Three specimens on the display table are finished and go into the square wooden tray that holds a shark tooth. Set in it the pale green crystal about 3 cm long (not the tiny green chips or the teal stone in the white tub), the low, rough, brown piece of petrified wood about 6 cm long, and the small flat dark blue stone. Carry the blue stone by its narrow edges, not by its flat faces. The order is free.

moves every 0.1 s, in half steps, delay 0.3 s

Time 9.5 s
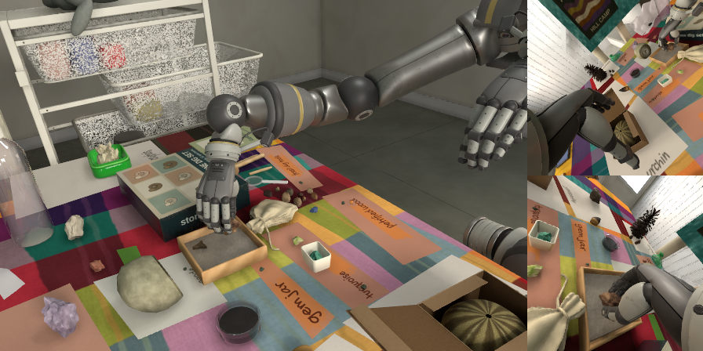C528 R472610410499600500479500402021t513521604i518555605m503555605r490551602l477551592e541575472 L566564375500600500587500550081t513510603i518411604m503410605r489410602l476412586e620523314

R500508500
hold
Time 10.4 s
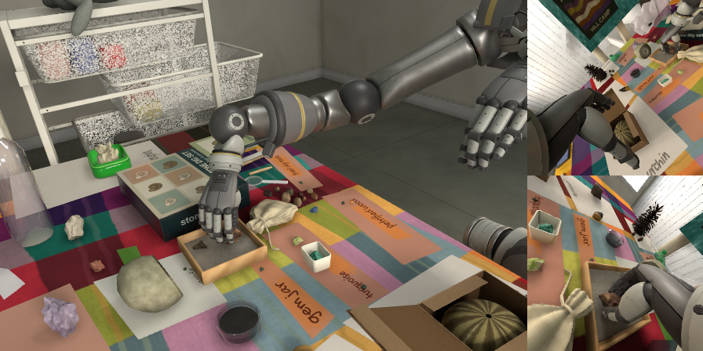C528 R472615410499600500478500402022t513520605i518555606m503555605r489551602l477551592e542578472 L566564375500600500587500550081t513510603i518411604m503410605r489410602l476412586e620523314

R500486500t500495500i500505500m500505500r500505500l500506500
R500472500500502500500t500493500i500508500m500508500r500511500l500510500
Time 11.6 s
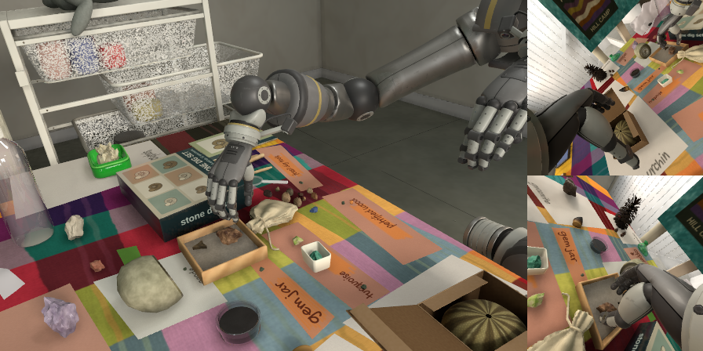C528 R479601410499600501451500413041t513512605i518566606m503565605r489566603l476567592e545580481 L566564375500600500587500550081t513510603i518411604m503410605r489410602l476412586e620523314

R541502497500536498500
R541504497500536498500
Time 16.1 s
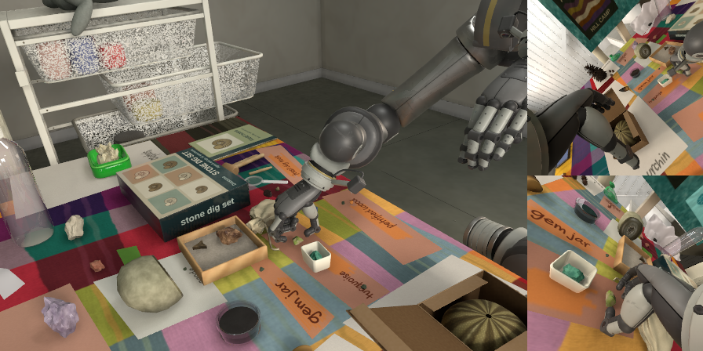C528 R502622410500600500404500473020t514516590i514562591m505537563r492534556l482532550e559597486 L566564375500600500587500550081t513510603i518411604m503410605r489410602l476412586e620523314

hold
hold
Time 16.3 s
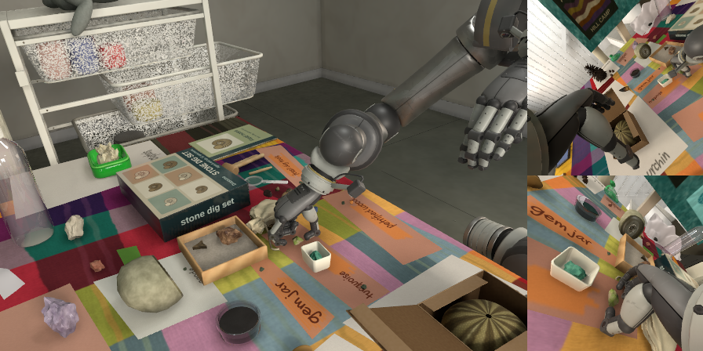C528 R502623410500600500404500473020t514516590i514562591m505537563r492534556l482532550e559597486 L566564375500600500587500550081t513510603i518411604m503410605r489410602l476412586e620523314

R500500500
R500496500i500501501
hold
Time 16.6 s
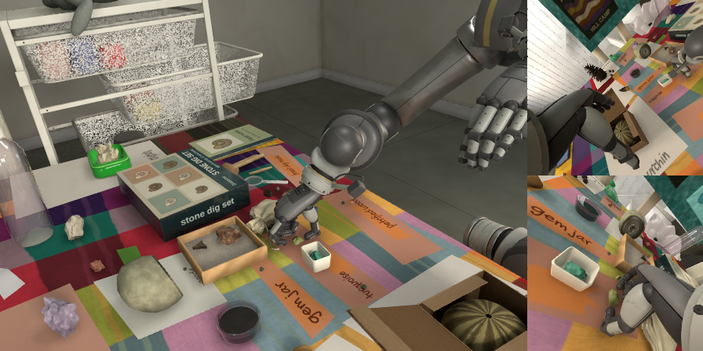C528 R502623410499600500404499473021t514516590i514562591m505537563r492534556l482532550e559597486 L566564375500600500587500550081t513510603i518411604m503410605r489410602l476412586e620523314

hold
hold
Rt500503501i500497500
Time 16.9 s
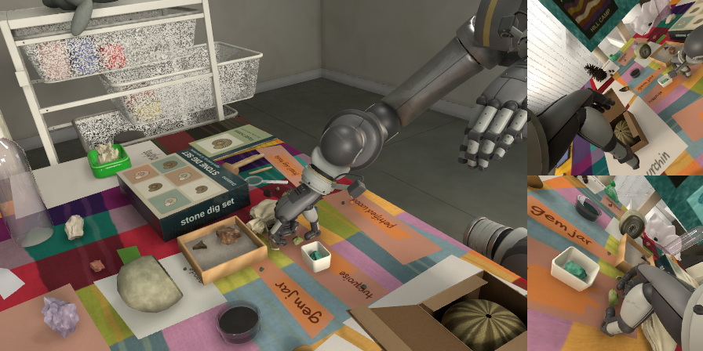C528 R502623410500600500404500473021t514516590i514563591m505537563r492534556l482532550e559597486 L566564375500600500587500550081t513510603i518411604m503410605r489410602l476412586e620523314

Rt500505501i500495500
Ri501495500
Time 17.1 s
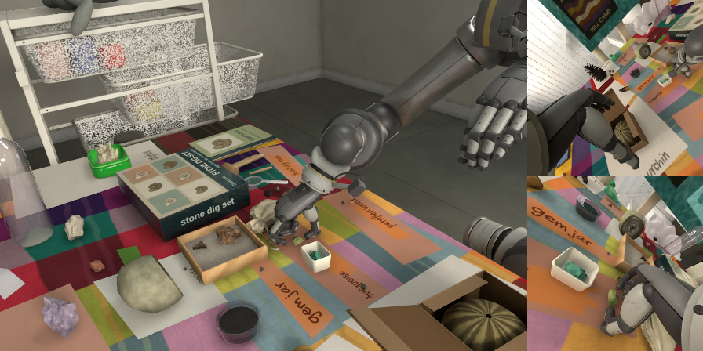C528 R502622410500600500404500473021t514516590i514563592m505537563r492534556l482532550e559597486 L566564375500600500587500550081t513510603i518411604m503410605r489410602l476412586e620523314

Ri501495500
Ri501495500
Rt500501500i500495500
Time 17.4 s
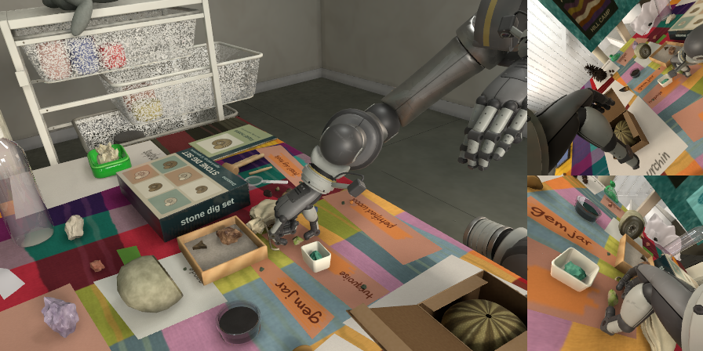C528 R502622410500600500404500473018t514519591i514561592m505537563r492534556l482532550e559597486 L566564375500600500587500550081t513510603i518411604m503410605r489410602l476412586e620523314

Rt501502500i500495500
Rt501503500i501495500
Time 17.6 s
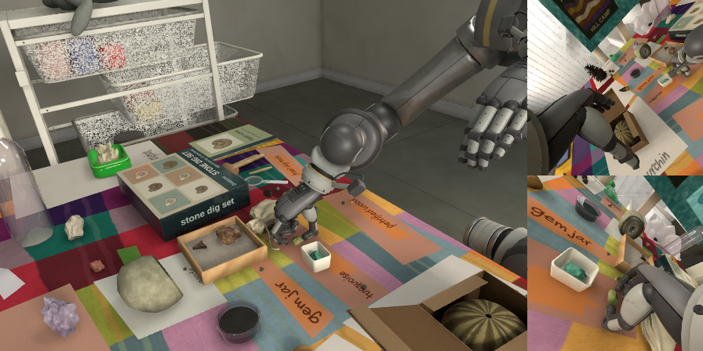C528 R502622410500600500404500473014t514521591i514558592m505537563r492534556l482532550e559597486 L566564375500600500587500550081t513510603i518411604m503410605r489410602l476412586e620523314

Rt501504500i501495500
Rt500499499i500499499
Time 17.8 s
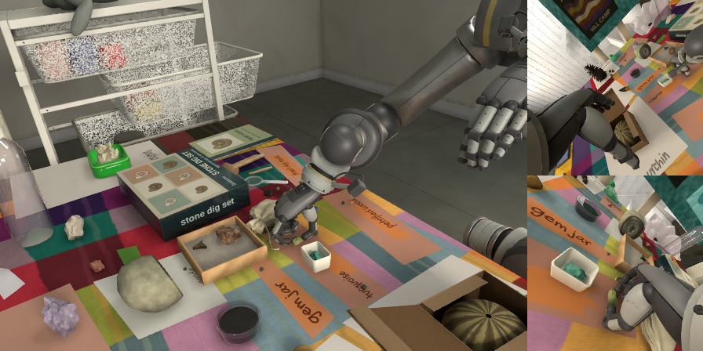C528 R502622410500600500404500473011t514522591i515555592m505537563r492534556l482532550e559597486 L566564375500600500587500550081t513510603i518411604m503410605r489410602l476412586e620523314

Rt500502498i500498498m500500498r500500498l500501499
Rm500500497l501500498
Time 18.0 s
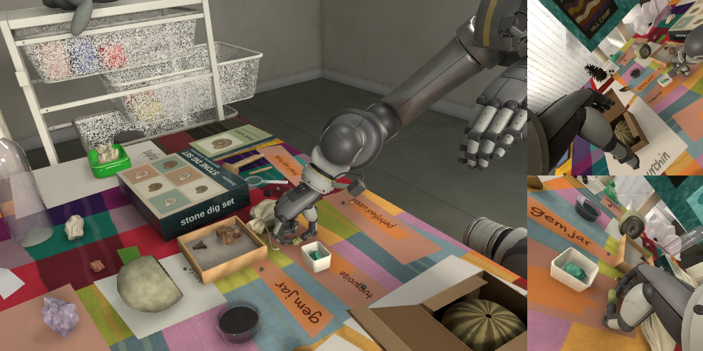C528 R502622410500600500404500473009t514523591i515552592m505537563r492534556l482532550e559597486 L566564375500600500587500550081t513510603i518411604m503410605r489410602l476412586e620523314

R500496500t500504498i500497499r500500497
R500484500m500500497l500500498
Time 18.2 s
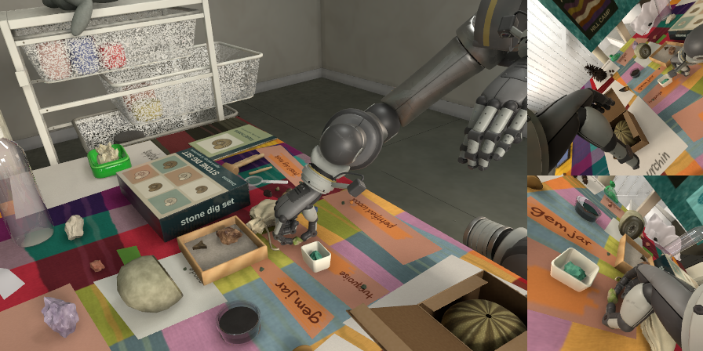C528 R502622410500600500404500473008t514523592i515551592m505537563r492534556l482532550e559597486 L566564375500600500587500550081t513510603i518411604m503410605r489410602l476412586e620523314

R498468500500498500500t500502499r500500498l500500498
R494450499500494500500m500500498
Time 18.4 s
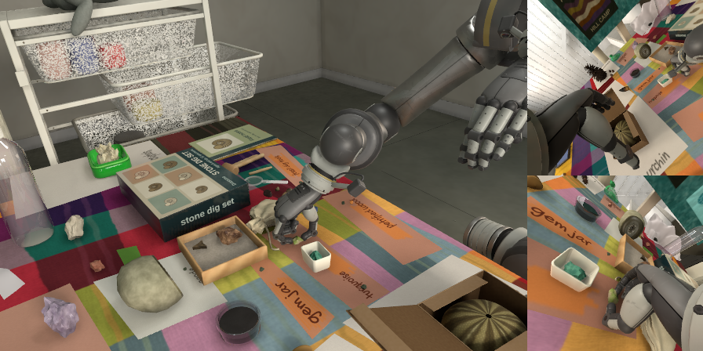C528 R502622410500600500404500473008t514523591i515551591m505537561r492534555l482533550e559597486 L566564375500600500587500550081t513510603i518411604m503410605r489410602l476412586e620523314

R479442491500486500500r500501498l500501499
R452444480500478500500
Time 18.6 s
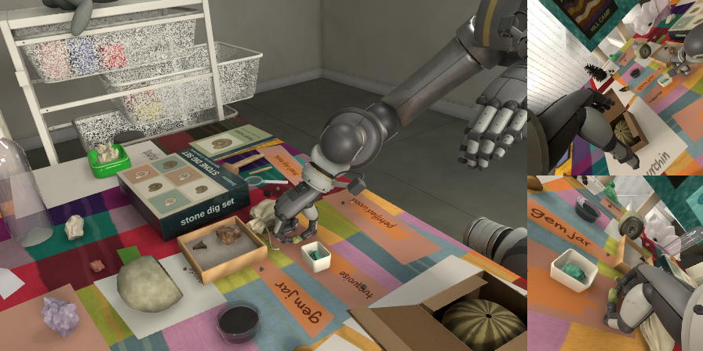C528 R502621410500600500404500473008t514524591i515552591m505537560r492534553l482533548e558596486 L566564375500600500587500550081t513510603i518411604m503410605r489410602l476412586e620523314

R429458471500472500500
R414478465500470500500
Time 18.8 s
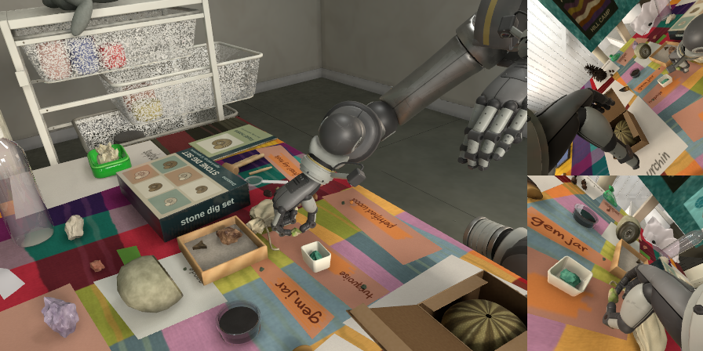C528 R501616410500600500404500471008t515524591i515551591m505537558r492534552l482533547e557595486 L566564375500600500587500550081t513510603i518411604m503410605r489410602l476412586e620523314

R412496464500470500500
R420506467500474500500
